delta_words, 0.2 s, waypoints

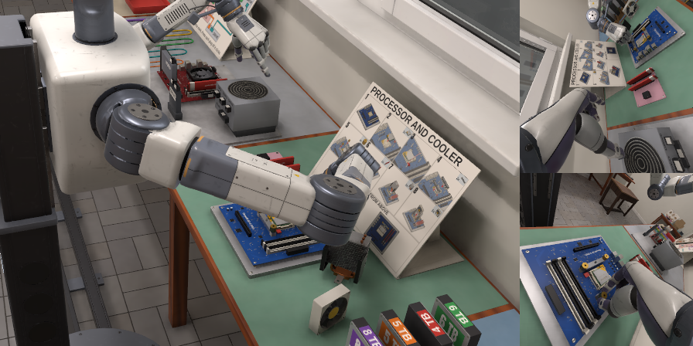R 181 957 1233, 0 100 -1, -78 1 63, 3, tips 15 34 124, 16 58 126, 6 45 64, -10 42 57, -22 42 52. L 47 766 1636, 25 94 23, -68 0 73, 65, tips 15 7 124, 15 -101 125, 6 -44 74, -10 -40 66, -21 -39 60. Camera 1008, 5 56 83, 100 -8 0

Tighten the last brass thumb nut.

R right 1 cw 19 close 3t501508498i501490497m500500500r500500500l500500500 L right 0 tipaway 0 close 1t500500500m500500499r500500500l500500500
